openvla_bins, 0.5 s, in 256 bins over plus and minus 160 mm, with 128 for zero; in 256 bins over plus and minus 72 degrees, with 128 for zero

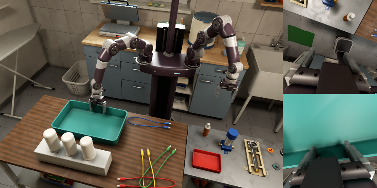R -326 120 1507, -7 84 54, -97 -18 16, 94. L 551 11 1343, -3 75 66, -99 -10 6, 94. Base. Camera 1148, 3 -75 -66

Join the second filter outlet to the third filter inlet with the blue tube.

137 95 165 128 128 128 255 128 128 128 128 128 128 255 128 128 128
